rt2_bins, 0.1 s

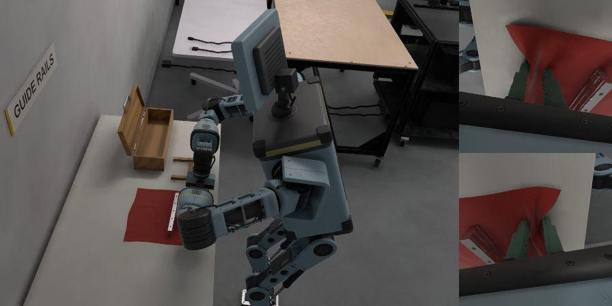R 355 -18 14, 2 23 -97, -100 1 -2, 22. L 354 141 14, 2 -11 -99, 100 -1 3, 22. Base. Camera 291 1263 1331, -2 -77 -63, -100 -4 8

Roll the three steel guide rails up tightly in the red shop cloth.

0 129 128 128 128 128 128 227 130 128 128 128 128 128 225 128 128 128
